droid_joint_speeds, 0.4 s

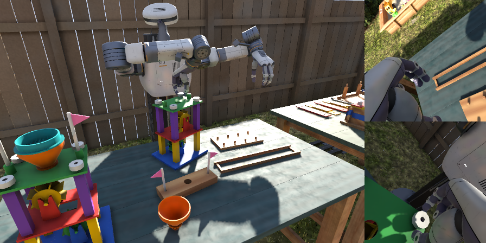R joints 104 16 -91 94 137 -111 -117, 386 -44 275, 0 0 -100, -93 -37 0, 23, tips 15 20 124, 15 73 125, 7 43 74, -10 41 66, -21 39 60. L joints 123 77 -102 123 81 -78 48, 479 320 302, 0 0 -100, -100 0 0, 60, tips 15 -9 124, 24 -84 125, 6 -84 125, -10 -40 66, -22 -40 59. Torso joints 589. Base. Camera 1243 -389 529, -85 34 -40, 39 92 -4

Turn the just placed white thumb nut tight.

[0.11, -0.02, -0.12, 0.00, 0.04, 0.04, -0.13, 0.87, 0.000, 0.019, 0.000, 0.000, -0.021, 0.000, 0.000, 0.000, 0.000, 0.000, 0.000, 0.000, 0.000, 0.000, 0.000, 0.00, 0.00, 0.00, 0.00, 0.01, 0.00, 0.00, 0.38, 0.000, 0.000, 0.000, 0.000, 0.000, 0.000, 0.000, 0.000, 0.000, 0.000, 0.000, 0.000, 0.000, 0.000, 0.000, -0.002, 0.000, 0.000, 0.000]
